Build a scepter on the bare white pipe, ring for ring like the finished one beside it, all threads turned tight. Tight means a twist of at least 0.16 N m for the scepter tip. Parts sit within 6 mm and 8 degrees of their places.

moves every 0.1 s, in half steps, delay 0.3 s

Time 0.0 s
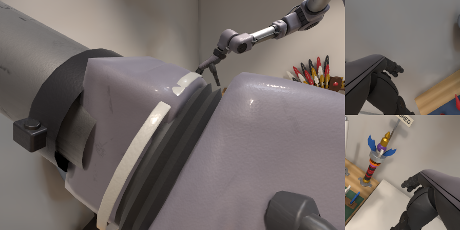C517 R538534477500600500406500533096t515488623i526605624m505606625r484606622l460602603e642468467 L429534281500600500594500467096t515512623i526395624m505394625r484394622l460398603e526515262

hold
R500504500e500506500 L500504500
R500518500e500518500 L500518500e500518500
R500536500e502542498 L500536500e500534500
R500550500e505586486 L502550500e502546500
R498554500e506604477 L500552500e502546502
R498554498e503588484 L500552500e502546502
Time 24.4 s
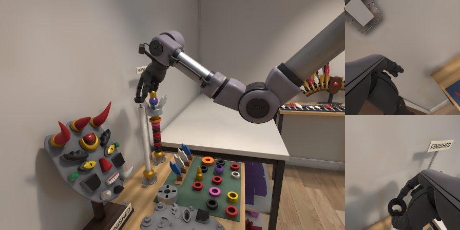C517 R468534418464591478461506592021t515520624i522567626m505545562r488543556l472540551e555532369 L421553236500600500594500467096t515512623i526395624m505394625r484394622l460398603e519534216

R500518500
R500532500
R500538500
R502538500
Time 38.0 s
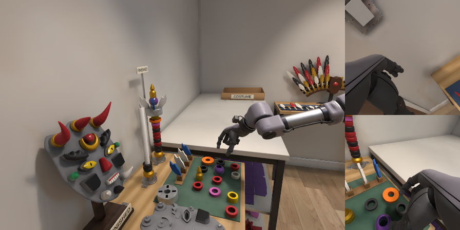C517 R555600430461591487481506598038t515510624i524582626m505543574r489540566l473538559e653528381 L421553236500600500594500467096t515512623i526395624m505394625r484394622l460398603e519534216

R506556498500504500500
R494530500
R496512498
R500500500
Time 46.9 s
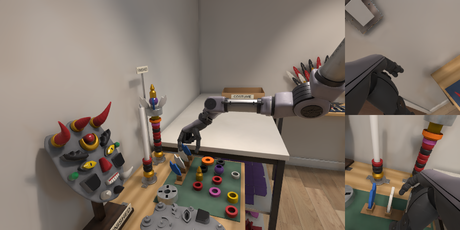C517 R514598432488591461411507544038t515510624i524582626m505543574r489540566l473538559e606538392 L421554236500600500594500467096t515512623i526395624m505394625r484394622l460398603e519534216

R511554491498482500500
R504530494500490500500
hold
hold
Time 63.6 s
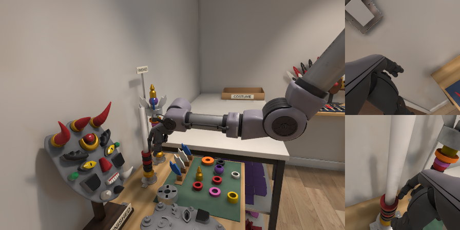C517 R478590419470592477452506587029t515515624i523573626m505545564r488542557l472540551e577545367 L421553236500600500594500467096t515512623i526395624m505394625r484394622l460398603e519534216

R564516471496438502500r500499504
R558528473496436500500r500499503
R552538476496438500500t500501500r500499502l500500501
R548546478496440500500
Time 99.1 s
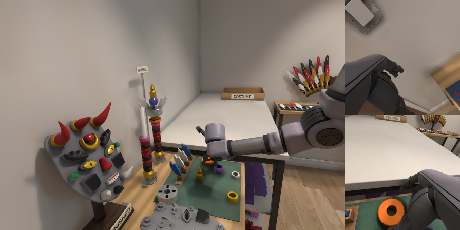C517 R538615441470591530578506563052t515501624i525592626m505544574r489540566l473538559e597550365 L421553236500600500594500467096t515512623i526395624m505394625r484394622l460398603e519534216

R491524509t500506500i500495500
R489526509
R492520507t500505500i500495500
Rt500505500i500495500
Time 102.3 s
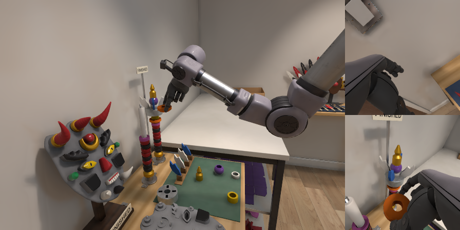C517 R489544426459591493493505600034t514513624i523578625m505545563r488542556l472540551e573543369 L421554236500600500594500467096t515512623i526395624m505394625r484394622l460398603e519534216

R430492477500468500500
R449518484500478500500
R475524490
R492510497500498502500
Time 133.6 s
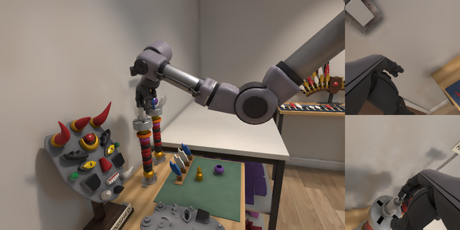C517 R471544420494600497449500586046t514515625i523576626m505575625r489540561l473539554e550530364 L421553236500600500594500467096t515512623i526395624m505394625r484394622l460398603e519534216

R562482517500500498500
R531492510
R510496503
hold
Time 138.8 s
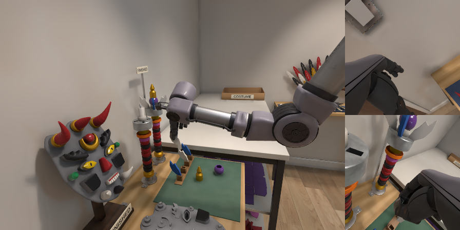C517 R495573423485599498488500599003t515538625i521556625m505556625r488542556l472539551e575546360 L421553236500600500594500467096t515512623i526395624m505394625r484394622l460398603e519534216

R471438468498442502500
R471440468498440502500
R471438466498438502500
R469438468498440502500
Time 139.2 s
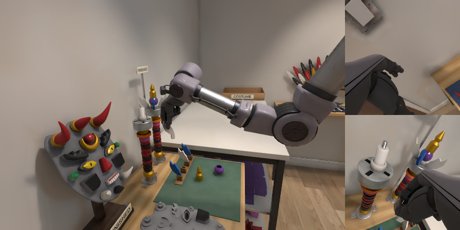C517 R490561417486599493452500588003t515538625i521556625m505556625r488542556l472539551e574545362 L421553236500600500594500467096t515512623i526395624m505394625r484394622l460398603e519534216

R469440468498440502500
R469440468500440500500
R469440468500440500500
R470444470498442500500
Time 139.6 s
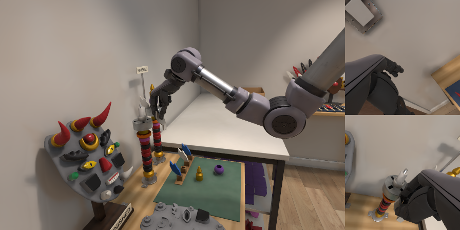C517 R483547409490599486417499556003t515538625i521556625m505556625r488542556l472539551e569540370 L421554236500600500594500467096t515512623i526395624m505394625r484394622l460398603e519534216

R472454476498440502500
R473470486498440502500
R474494498498442500500
R475514512496446500500m500490495r500501500l500501500
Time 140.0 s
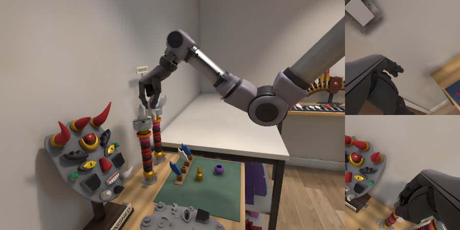C517 R477535403496599483402499517003t515538625i521556625m505556625r488542556l472539551e560532376 L421554236500600500594500467096t515512623i526395624m505394625r484394622l460398603e519534216

R481528520498456500500
R488530521498468500500
R493522513500482500500
R498508504500494502500
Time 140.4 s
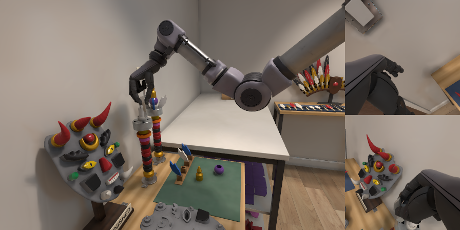C517 R472535403503598482403499477003t515538625i521556625m505556625r488543556l472540551e555524383 L421553236500600500594500467096t515512623i526395624m505394625r484394622l460398603e519534216

hold
hold
R500502504502498500500
R502502506506496500500
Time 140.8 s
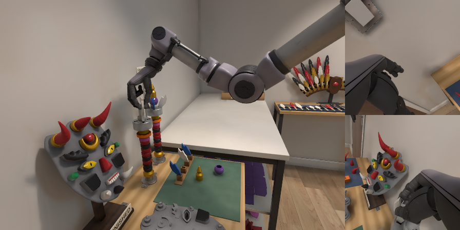C517 R471538405504598482406498466003t515538625i521556625m505556625r488543556l472540551e554522385 L421553236500600500594500467096t515512623i526395624m505394625r484394622l460398603e519534216

R502504506
R500504502
R500506500
R500506500
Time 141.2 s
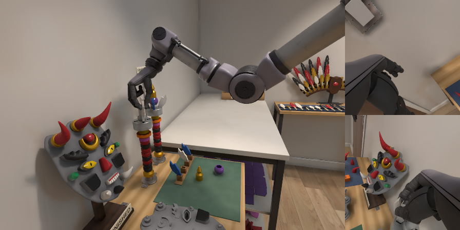C517 R471539406505599484407499464003t515538625i521556625m505556625r488543556l472540551e554522385 L421554236500600500594500467096t515512623i526395624m505394625r484394622l460398603e519534216

R498504498
R494502498
R494502498
R500504500
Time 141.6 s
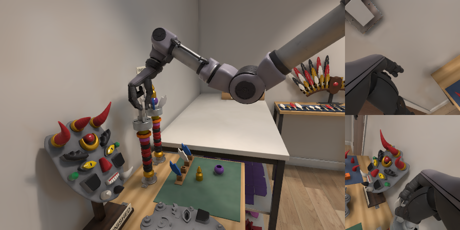C517 R471540406505599485407499464003t515538625i521556625m505556625r488543556l472540551e554522384 L421554236500600500594500467096t515512623i526395624m505394625r484394622l460398603e519534216

R502506500
R502510502
R502514502
R502520500
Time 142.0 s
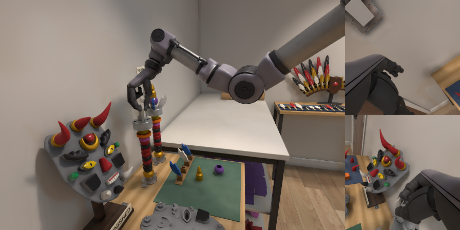C517 R471541406505599485407499464003t515538625i521556625m505556625r488543556l472540551e554522384 L421553236500600500594500467096t515512623i526395624m505394625r484394622l460398603e519534216

R500520500
R500518500
hold
R500504500
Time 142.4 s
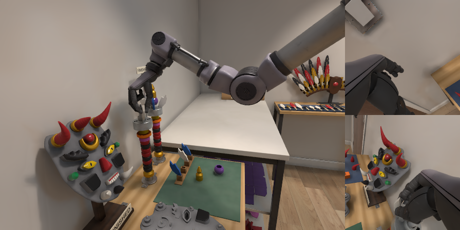C517 R471544406505599484407499464003t515538625i521556625m505556625r488543556l472540551e554523384 L421554236500600500594500467096t515512623i526395624m505394625r484394622l460398603e519534216

hold
hold
R500500500498500498500t501513496i499493498m500493497
R500500500496500498500t500504499i500498499m500497499
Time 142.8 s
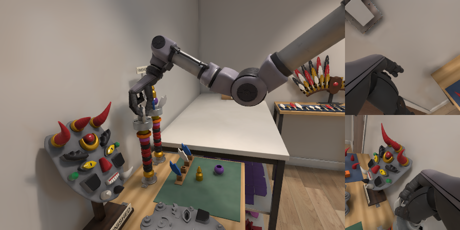C517 R471546406505599485407499464003t515538625i521556625m505556625r488543556l472540551e555524384 L421553236500600500594500467096t515512623i526395624m505394625r484394622l460398603e519534216

R500500502496500498500t500499500i500501500m500501500
R500500502496500498500
Ri500501500m500501500
R500500500498500500500t500499500i500501500m500501500
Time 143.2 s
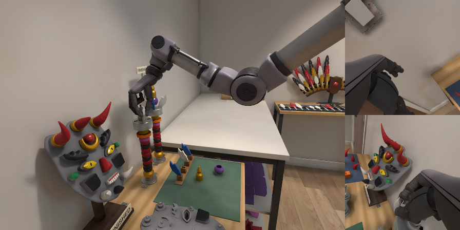C517 R471546406506598483407499464004t515537625i521557625m505556625r488543556l472540551e554523384 L421553236500600500594500467096t515512623i526395624m505394625r484394622l460398603e519534216

R500502500498500500500t500497500i500503500m500503500
R500498500t500492500i501506500m500507500r500499503l500499502
R500474500498504500500t500492499i501507500m500508500r500499505l500499504
R502452502500508500500r500499505l500499504
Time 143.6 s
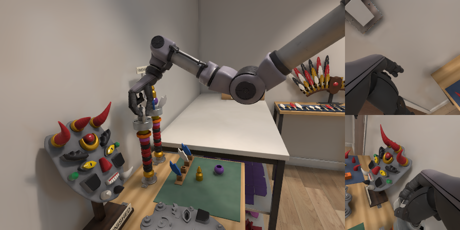C517 R471546406506598481407499464008t515536625i521559625m505558625r488543556l472540551e554522385 L421554236500600500594500467096t515512623i526395624m505394625r484394622l460398603e519534216

R512446505500524500500t500498500r500499505l500499505
R527454508500540498500r500499505l500499504
R539482509500550498500r500499504l500499503
R543506513502556500500r500499503l500499502
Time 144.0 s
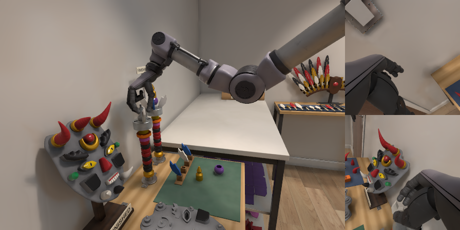C517 R471539406505598480405499468023t515528624i522566625m505566625r488542561l473539555e555522386 L421553236500600500594500467096t515512623i526395624m505394625r484394622l460398603e519534216

R543524513502558500500
R541530511502556500500
R535536509502556498500
R533542507502558498500
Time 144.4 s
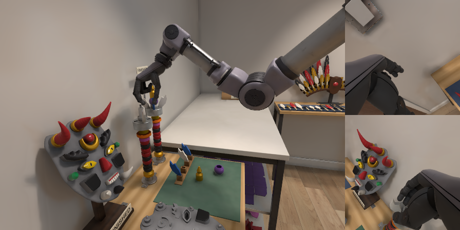C517 R478536408499598480400499499023t515528625i522566625m505566625r489541565l473538559e563529385 L421553236500600500594500467096t515512623i526395624m505394625r484394622l460398603e519534216

R529544508500558498500
R527548506500558498500
R523546506502556498500
R522548504502556498500
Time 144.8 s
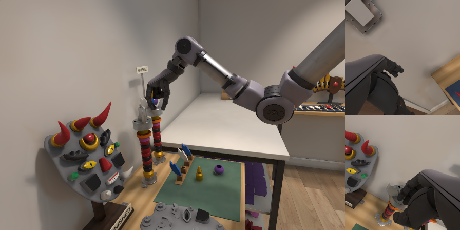C517 R486544411491598483410500544023t515528625i522566625m505566625r489540566l473538559e574540376 L421553236500600500594500467096t515512623i526395624m505394625r484394622l460398603e519534216

R522552504502558498500
R520554504502556498500
R518556505502556496500
R518560503502556496500
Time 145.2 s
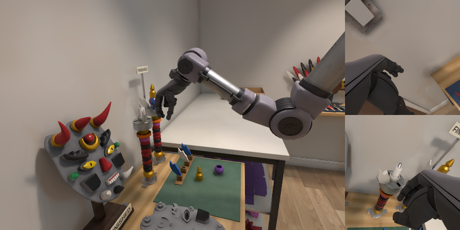C517 R491553412486598488435500576023t515528625i522566625m505566625r489540566l473538559e576545364 L421553236500600500594500467096t515512623i526395624m505394625r484394622l460398603e519534216

R516566503502558498500
R514574503502558498500
R510588501500558498500
R506598500500556498500
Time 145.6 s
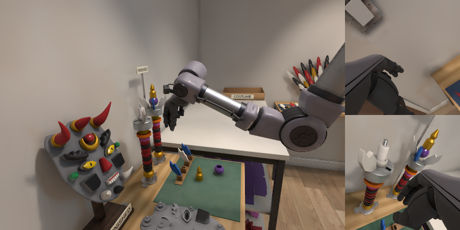C517 R495565414485599495469500595023t515528625i522566625m505566625r489540566l473538559e576547354 L421553236500600500594500467096t515512623i526395624m505394625r484394622l460398603e519534216

R504604500500552498500
R500600500500546498500
R500584500500536498500
R500562500500526500500
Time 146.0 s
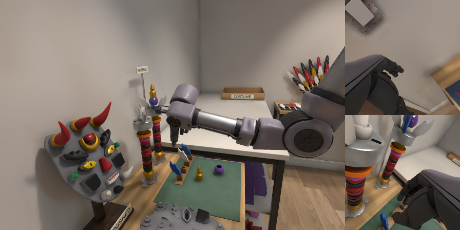C517 R497583414485599501509500600023t515528625i522566625m505566625r489540566l473538559e573546350 L421554236500600500594500467096t515512623i526395624m505394625r484394622l460398603e519534216

R500532500500514500500
hold
hold
R502500500500500500500
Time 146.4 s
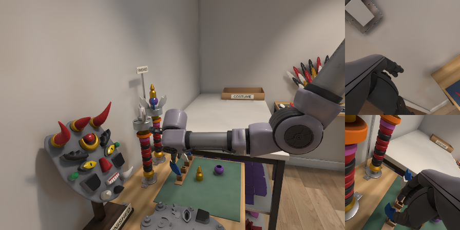C517 R497598414487599504531500595023t515528625i522566625m505566625r489540566l473538559e568544351 L421553236500600500594500467096t515512623i526395624m505394625r484394622l460398603e519534216

R500502500t500503500i500498500m500498500
R494510502t500506500i500495500m500495500
R488520505
R488526505t500506500i499495500m500495500
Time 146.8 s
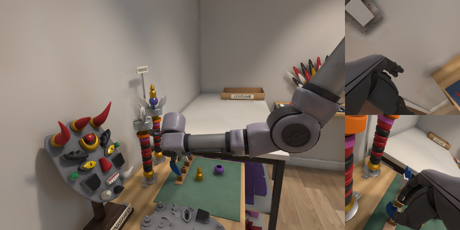C517 R497600414487599504533500594023t515528625i522566625m505566625r489540566l473538559e567544351 L421554236500600500594500467096t515512623i526395624m505394625r484394622l460398603e519534216

R492526503t500505500i499495500m500495500
R496522500t500505500i499495500m500495500
R498514500t500505500i499494500m500495500
Rt500501500i499494500m500499500
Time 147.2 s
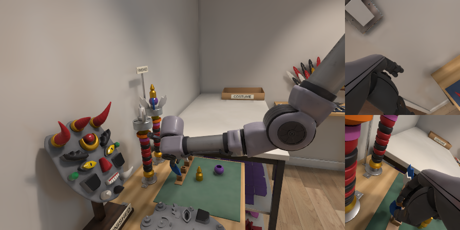C517 R495604415487599504533500594011t515535625i522560626m505560625r489540566l473538559e564542353 L421553236500600500594500467096t515512623i526395624m505394625r484394622l460398603e519534216

R500502500t501507497i500497498m500498498r500500499
Rt502514494i500495497m500495497r500500497l500500498
Rt502520492i499493496m500493496
Rt502518494i499491497r500500497l500500497
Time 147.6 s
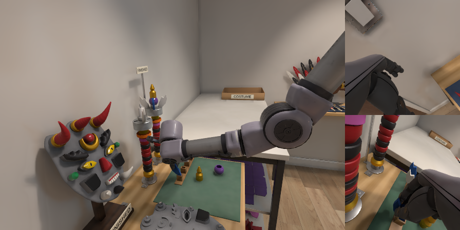C517 R494606415487599505533500594006t515536625i521556626m505557626r489540566l473538559e564542353 L421554236500600500594500467096t515512623i526395624m505394625r484394622l460398603e519534216

Rm500492497r500500497
Rt502516494l500500498
Rr500500497l500500498
hold
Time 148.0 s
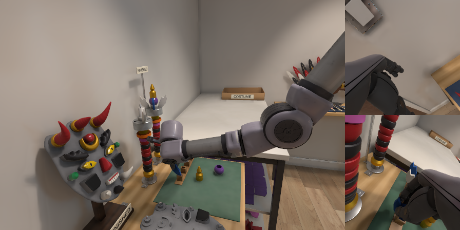C517 R494606415487599504533500594003t515539624i521557625m505557625r489540563l473538557e564542353 L421554236500600500594500467096t515512623i526395624m505394625r484394622l460398603e519534216

R500494500i499491496r500501497l500501498
R498486500
R498474500r500501498l500501498
R500462500
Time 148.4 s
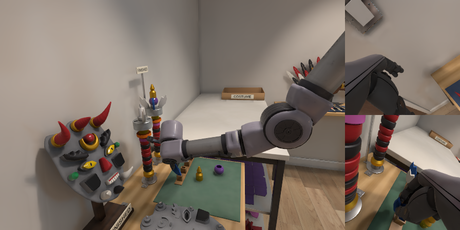C517 R494606415487599504533500594003t515539624i521557626m505557625r489540560l473538555e564542353 L421554236500600500594500467096t515512623i526395624m505394625r484394622l460398603e519534216

R514454495500498500500r500501498l500501498
R529448490500496500500
R547434484500494500500
R555416482502492500500
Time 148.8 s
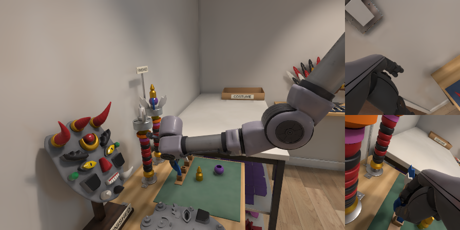C517 R494600415487599504533500594003t515539624i521557625m505557625r488541557l473539552e566543352 L421553236500600500594500467096t515512623i526395624m505394625r484394622l460398603e519534216

R557404479502490500500
R552400478500490500500
R532394479500488500500
R507392485500486500500
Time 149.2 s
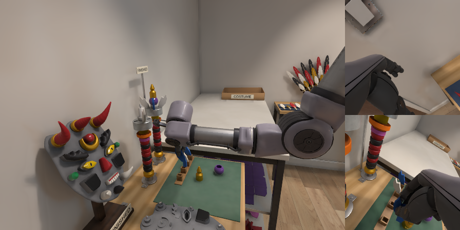C517 R504585412486599505529500596003t515539624i521557625m505557625r488542556l472539551e577548347 L421554236500600500594500467096t515512623i526395624m505394625r484394622l460398603e519534216

R475390492502482500500
R450398496500482500500
R426408500500482500500
R416416505500482500500
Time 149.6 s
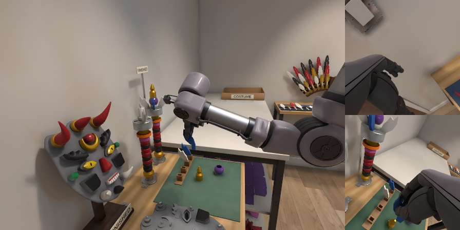C517 R509564408485599503520500598003t515539624i521557625m505557625r488542556l472539551e575548344 L421554236500600500594500467096t515512623i526395624m505394625r484394622l460398603e519534216

R414422507502482502500
R414424507502482502500
R412426505500482502500
R410424507500480502500
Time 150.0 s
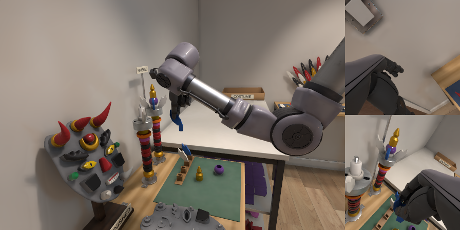C517 R494545408485599502507499600003t515539624i521557625m505557625r488542556l472539551e558539348 L421553236500600500594500467096t515512623i526395624m505394625r484394622l460398603e519534216

R410424509500480502500
R410430509502480504500
R407454511502476504500
R411490513500472504500
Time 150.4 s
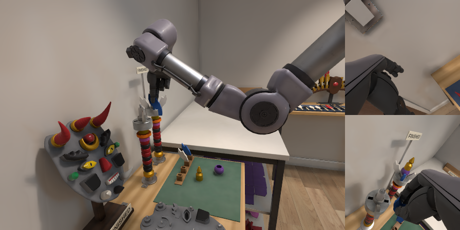C517 R478532409484599501495499600003t515539624i521557625m505557625r488542556l472539551e547530351 L421553236500600500594500467096t515512623i526395624m505394625r484394622l460398603e519534216

R435540513500472504500
R469580509500476504500t503516494m500492496r500501500l500501499
R496590504500482502500
R504572504500488502500
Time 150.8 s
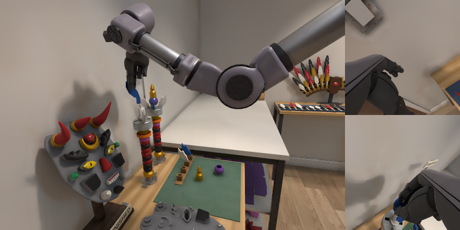C517 R457523412482598498476498597003t515539624i521557625m505557625r488542556l472539551e536516357 L421553236500600500594500467096t515512623i526395624m505394625r484394622l460398603e519534216

R502538502
hold
hold
hold
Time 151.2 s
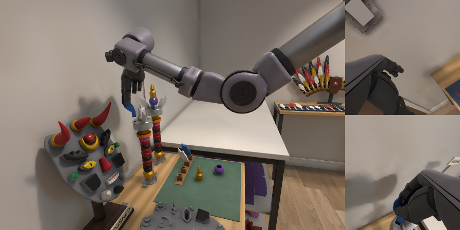C517 R456538413482598496465497594003t515539624i521557625m505556625r488543556l472540550e541522357 L421554236500600500594500467096t515512623i526395624m505394625r484394622l460398603e519534216

R504502502502496500500
R506506502502494498500
R504508502
R500506500
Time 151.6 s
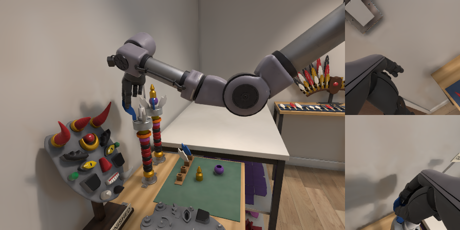C517 R456539413481598496465497594003t515539624i521557625m505556625r488543556l472540550e541523357 L421554236500600500594500467096t515512623i526395624m505394625r484394622l460398603e519534216

R498504502
R498502506
R500502506
R500502500
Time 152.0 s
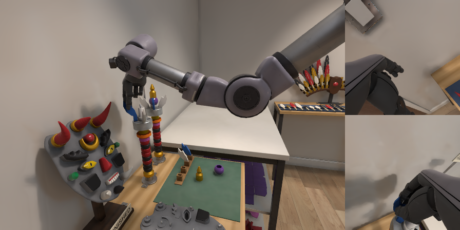C517 R456540413482598496462497593003t515539624i521557625m505556625r488543556l472540550e542523357 L421553236500600500594500467096t515512623i526395624m505394625r484394622l460398603e519534216

R502506496
R502510498
R502516500
R502520500
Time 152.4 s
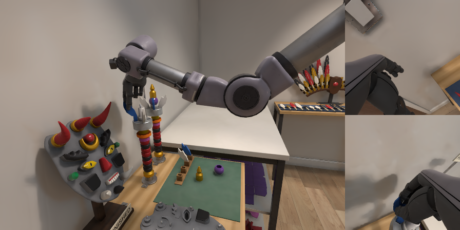C517 R456540413482598496462497593003t515539624i521557625m505556625r488543556l472540550e542524358 L421554236500600500594500467096t515512623i526395624m505394625r484394622l460398603e519534216

R500520500
R500518498500496500500
R502510496500484500500
R505504490500470500500
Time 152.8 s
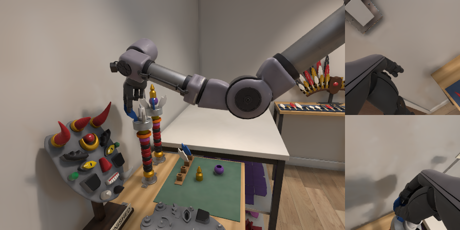C517 R457544413482598496462497593003t515539624i521557625m505556625r488543556l472540550e543525357 L421554236500600500594500467096t515512623i526395624m505394625r484394622l460398603e519534216

R509500485500452500500
R513500481500438500500
R519500480500428500500
R521500482500428500500
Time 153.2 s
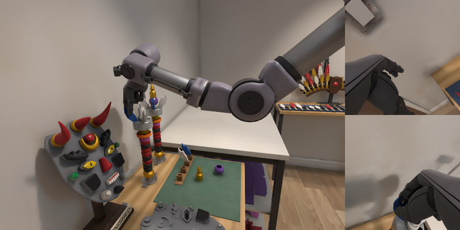C517 R457545412483598494449497586003t516539624i521557625m505556625r488543556l472540550e546528358 L421553236500600500594500467096t515512623i526395624m505394625r484394622l460398603e519534216

R523500486500428500500
R523500488498428500500
R525500492498428500500
R526500496498428500500
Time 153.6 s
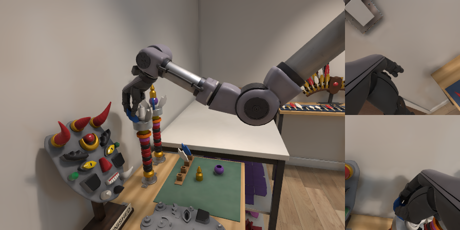C517 R461546407488598487415497552003t516539624i521557625m505556625r488543556l472540550e553531366 L421553236500600500594500467096t515512623i526395624m505394625r484394622l460398603e519534216

R526500498498428500500
R526500502498430500500
R522500502498442500500
R516498505498456500500
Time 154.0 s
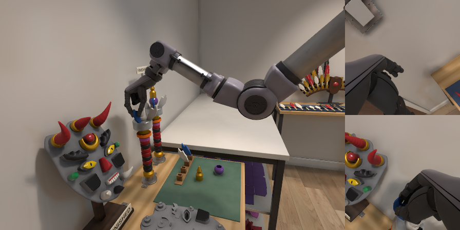C517 R466546406496598483400497504003t516539624i521557625m505556625r488543556l472540550e556529378 L421554236500600500594500467096t515512623i526395624m505394625r484394622l460398603e519534216

R508500501500476500500
R502500502500492500500
hold
hold
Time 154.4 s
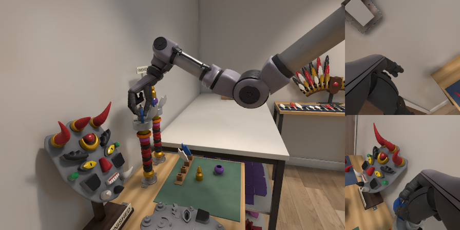C517 R470545406502598482406496467003t516539624i521557625m505556625r488543556l472540550e556524384 L421554236500600500594500467096t515512623i526395624m505394625r484394622l460398603e519534216

R500500502498500498500t501512496i499493498m500495498
R500500500496500496500t500504499i500498499m500498499
R500500502496500498500t500499500i500501500m500501500
R500500500496500498500
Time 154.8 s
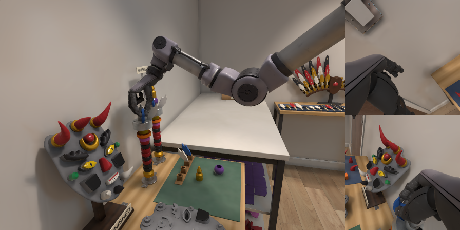C517 R470545406502598482406496466003t516539624i521557625m505556625r488543556l472540550e555524384 L421554236500600500594500467096t515512623i526395624m505394625r484394622l460398603e519534216

Rt500499500i500501500m500501500
R500500500m500501500
R500500500498500500500t500497500i500503500m500503500
R500496502t500492500i501506500m500507500r500499503l500499503
